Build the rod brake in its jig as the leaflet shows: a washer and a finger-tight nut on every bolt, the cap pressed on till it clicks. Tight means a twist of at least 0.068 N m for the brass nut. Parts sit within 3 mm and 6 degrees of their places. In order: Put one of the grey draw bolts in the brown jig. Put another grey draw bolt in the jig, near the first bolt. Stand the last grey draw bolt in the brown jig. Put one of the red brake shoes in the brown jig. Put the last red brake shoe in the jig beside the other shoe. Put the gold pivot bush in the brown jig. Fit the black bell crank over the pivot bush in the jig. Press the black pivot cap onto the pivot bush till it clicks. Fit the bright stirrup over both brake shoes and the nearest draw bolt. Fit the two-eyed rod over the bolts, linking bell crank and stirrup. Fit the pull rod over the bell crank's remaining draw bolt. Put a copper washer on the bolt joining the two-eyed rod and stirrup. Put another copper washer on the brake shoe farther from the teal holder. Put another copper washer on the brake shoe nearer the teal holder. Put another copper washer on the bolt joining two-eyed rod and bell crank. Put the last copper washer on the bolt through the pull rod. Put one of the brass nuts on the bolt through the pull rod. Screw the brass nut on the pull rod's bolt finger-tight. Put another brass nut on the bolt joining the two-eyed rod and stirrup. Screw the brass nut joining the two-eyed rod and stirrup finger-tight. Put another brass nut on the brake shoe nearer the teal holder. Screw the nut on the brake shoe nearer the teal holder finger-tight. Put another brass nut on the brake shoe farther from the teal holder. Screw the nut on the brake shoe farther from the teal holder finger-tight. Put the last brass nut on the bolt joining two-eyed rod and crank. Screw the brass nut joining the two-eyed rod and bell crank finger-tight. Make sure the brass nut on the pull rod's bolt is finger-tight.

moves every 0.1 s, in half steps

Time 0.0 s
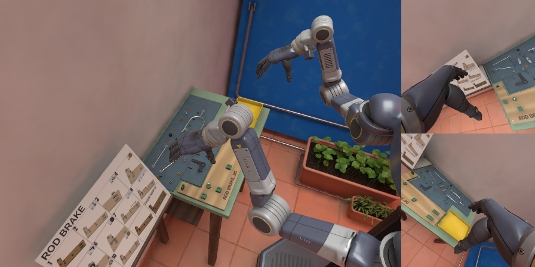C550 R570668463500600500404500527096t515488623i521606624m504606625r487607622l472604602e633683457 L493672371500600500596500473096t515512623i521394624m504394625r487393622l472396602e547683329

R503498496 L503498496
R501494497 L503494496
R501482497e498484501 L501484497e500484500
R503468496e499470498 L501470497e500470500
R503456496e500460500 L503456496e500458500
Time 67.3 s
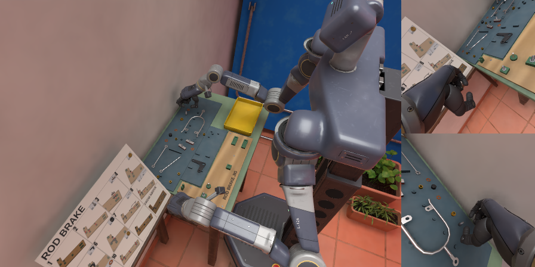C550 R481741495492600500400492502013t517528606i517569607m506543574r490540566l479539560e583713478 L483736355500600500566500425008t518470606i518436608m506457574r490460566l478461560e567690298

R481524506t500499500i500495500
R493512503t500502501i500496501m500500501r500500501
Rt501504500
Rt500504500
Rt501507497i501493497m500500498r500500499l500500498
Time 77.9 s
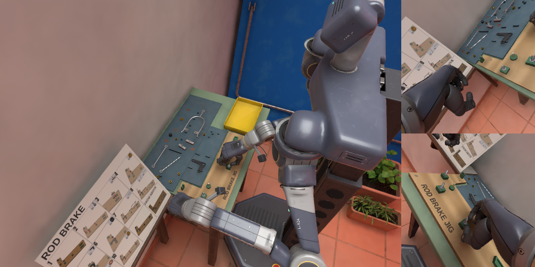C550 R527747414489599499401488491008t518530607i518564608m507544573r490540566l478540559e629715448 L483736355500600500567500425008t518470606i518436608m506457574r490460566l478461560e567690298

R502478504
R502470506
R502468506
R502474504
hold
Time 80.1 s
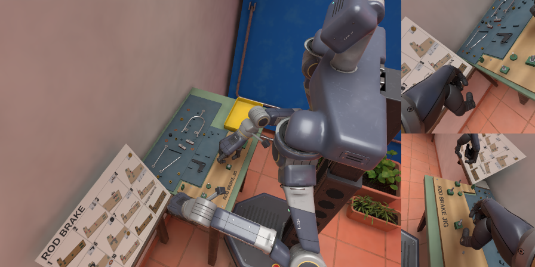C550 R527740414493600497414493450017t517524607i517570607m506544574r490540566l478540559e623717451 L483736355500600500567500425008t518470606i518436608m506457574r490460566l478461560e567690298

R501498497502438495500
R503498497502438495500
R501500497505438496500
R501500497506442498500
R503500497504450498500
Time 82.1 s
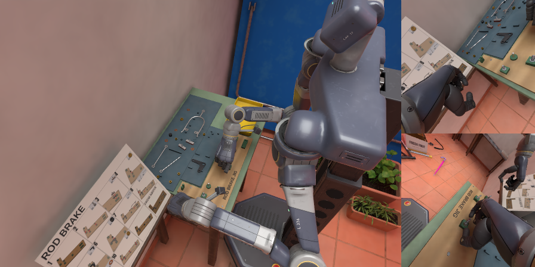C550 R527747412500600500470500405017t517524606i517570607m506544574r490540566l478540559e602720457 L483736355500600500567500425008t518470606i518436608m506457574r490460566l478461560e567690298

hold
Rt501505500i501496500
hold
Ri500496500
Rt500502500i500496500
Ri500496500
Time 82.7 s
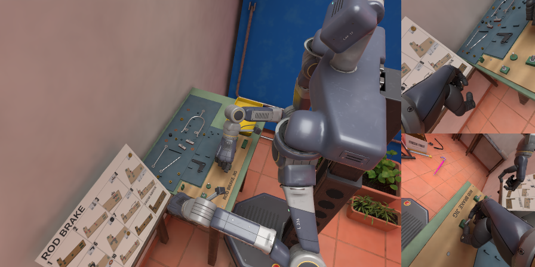C550 R527747412500600500470500405010t518530606i518565607m506544574r490540566l478540559e602720457 L483736355500600500567500425008t518470606i518436608m506457574r490460566l478461560e567690298

Rt500501500i501495500
Rt500502500i501495500
Rt500503500i500495500
Rt500503500i500495500
Rt500503500i500495500
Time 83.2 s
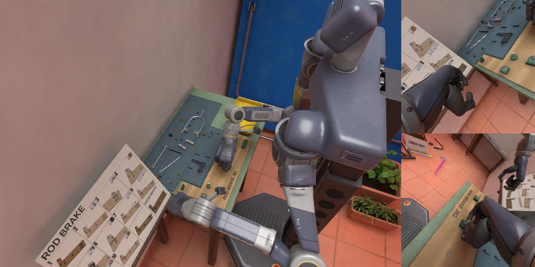C550 R527747412500600500470500405003t518533607i518558608m506544574r490540566l478540559e602720457 L483736355500600500567500425008t518470606i518436608m506457574r490460566l478461560e567690298

Rt500503500i501495500
Rt500503500i501495500
R503500501t500503500i501495500
Rt500503500
Rt500500499i500499499
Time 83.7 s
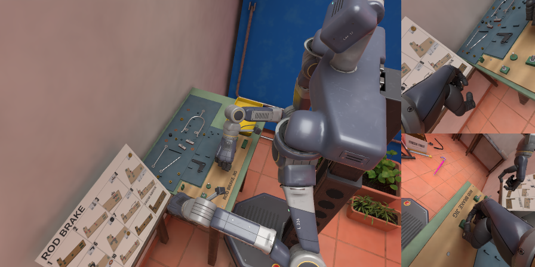C550 R527747412500600500470500405000t518536607i519553609m506544574r490540566l478540559e602720457 L483736355500600500567500425008t518470606i518436608m506457574r490460566l478461560e567690298

Rt500502497i500497497m500500498r500500498l501500498
Rm501500497r500500497
R503500501t501504498i501496498l501500497
R503500501m500500497r500500497
R503502501m500500497r500500497l500500498
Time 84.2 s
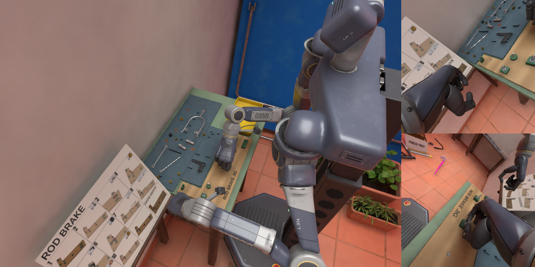C550 R527747412500600500470500405000t518536605i520552607m506544570r490540563l479540556e602720457 L483736355500600500567500425008t518470606i518436608m506457574r490460566l478461560e567690298

Rm500500497l500500498
Rm500500497r500500497l500500498
hold
Rm500500497r500501497l500501498
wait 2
R503498501
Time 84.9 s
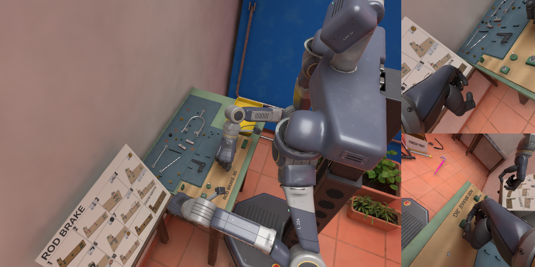C550 R527747412500600500470500405000t518536605i520552607m506544565r490541558l478541553e602720457 L483736355500600500567500425008t518470606i518436608m506457574r490460566l478461560e567690298

R503496501501498502500m500501499r500501499l500501499
R500496500503494501500
R499496498503494501500
R502498499
hold
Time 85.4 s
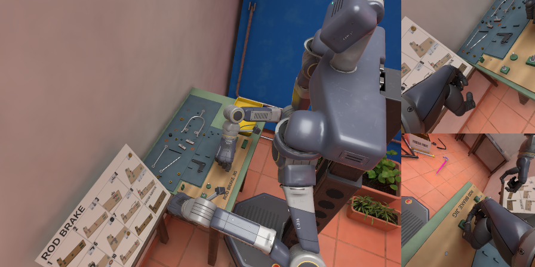C550 R527746411499600502473501404000t518536606i520552608m506545564r490542557l478542552e600720457 L483736355500600500567500425008t518470606i518436608m506457574r490460566l478461560e567690298

hold
hold
R503500501500504500500
R503500501500506500500
R504500500
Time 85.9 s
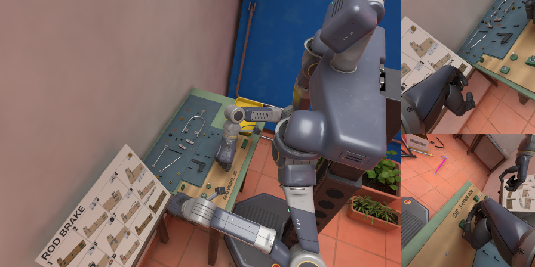C550 R527747412499600502470501405000t518536606i520552608m506545564r490542557l478542552e601720457 L483736355500600500567500425008t518470606i518436608m506457574r490460566l478461560e567690298

hold
R502502499498502501500
R500502500494502502500
R503502501491500504500
R503502503490500507500
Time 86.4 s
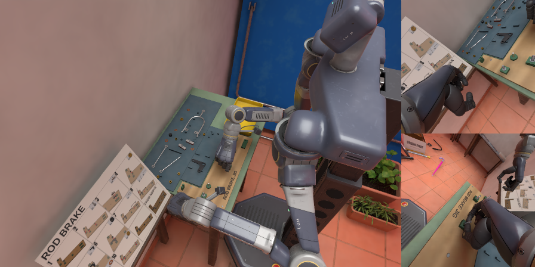C550 R527747411498600498470497405000t518536606i520552608m506545564r490542557l478542552e603720456 L483736355500600500567500425008t518470606i518436608m506457574r490460566l478461560e567690298

R503502503490500507500
R503502503489500505500
R503502503
R503500501496500502500
R503500501
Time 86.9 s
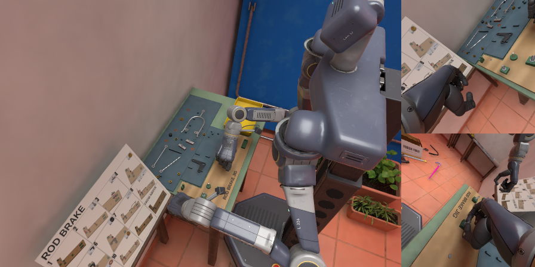C550 R527748411494599490470489405000t518536606i520552608m506545564r490542557l478542552e607720455 L483736355500600500567500425008t518470606i518436608m506457574r490460566l478461560e567690298

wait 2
Rt500502500
Rt500501500i500499500
Rt500499500i500501500
Rt500498500i500502500
Rt500496501i500504500
Rt500495501i500504500
Rt500494501i499509500m500499504r500500503l500500502
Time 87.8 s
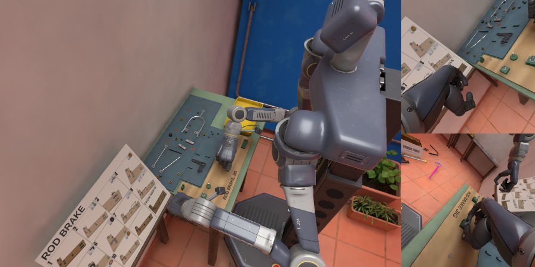C550 R527748411494599490470489405003t518532607i520556608m506545564r490542557l478542552e607720455 L483736355500600500567500425008t518470606i518436608m506457574r490460566l478461560e567690298

Rt500498500i498507500m500499507r500499504l501498505
R503498501m500499507l500499504
Ri499502500m500500506
Rr500500502l500500502
hold
